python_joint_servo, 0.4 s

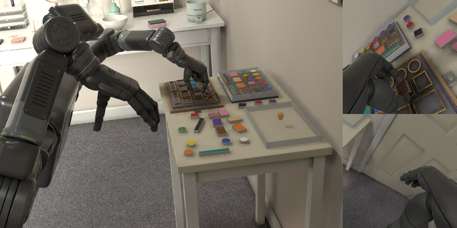R joints 164 76 -78 119 -72 111 -133, 368 -328 263, 0 0 -100, 100 0 0, 96, tips 15 -12 123, 21 106 124, 4 106 125, -13 107 122, -28 104 102. L joints 124 73 -90 119 69 -75 53, 555 323 45, 2 0 -100, -100 -9 -2, 11, tips 15 -29 124, 15 -65 125, 7 -45 62, -10 -43 56, -22 -42 51. Torso joints 73. Base. Camera 478 -1168 684, -1 90 -44, 100 -2 -8
right.servo_j([2.864, 1.318, -1.366, 2.075, -1.263, 1.946, -2.317])
right.gripper.move(0.096)
right.move_thumb(0.015, -0.012, 0.123)
right.move_index(0.021, 0.106, 0.124)
right.move_middle(0.004, 0.106, 0.125)
right.move_ring(-0.013, 0.107, 0.122)
right.move_little(-0.028, 0.104, 0.102)
left.servo_j([2.168, 1.272, -1.568, 2.071, 1.208, -1.314, 0.926])
left.gripper.move(0.011)
left.move_thumb(0.015, -0.029, 0.124)
left.move_index(0.015, -0.065, 0.125)
left.move_middle(0.007, -0.045, 0.062)
left.move_ring(-0.010, -0.043, 0.056)
left.move_little(-0.022, -0.042, 0.051)
torso.move(0.073)
base.move(0.000, 0.000, 0.000)

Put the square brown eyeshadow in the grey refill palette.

left.servo_j([2.151, 1.283, -1.573, 2.077, 1.198, -1.292, 0.931])
left.gripper.move(0.000)
left.move_thumb(0.015, -0.037, 0.122)
left.move_index(0.016, -0.058, 0.124)
left.move_middle(0.007, -0.044, 0.063)
left.move_ring(-0.010, -0.042, 0.056)
